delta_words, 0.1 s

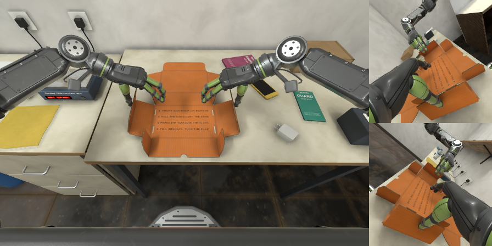R 121 405 370, -24 97 0, -97 -24 0, 96, tips 15 -10 124, 24 106 124, 6 107 125, -10 40 66, -22 39 60. L -128 404 372, 26 97 -1, -97 26 0, 96, tips 15 12 123, 24 -104 125, 6 -106 125, -10 -40 66, -22 -39 60. Base. Head 0 55. Camera 516, 0 82 57, 100 0 0

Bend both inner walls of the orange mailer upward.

R left 21 up 14 tipaway 0t500502501i500500501m500500500r500500500l500500500 L right 21 up 14 near 1 tipaway 0t500496501i500498500m500500500r500500500l500500500 B500500500 E499499
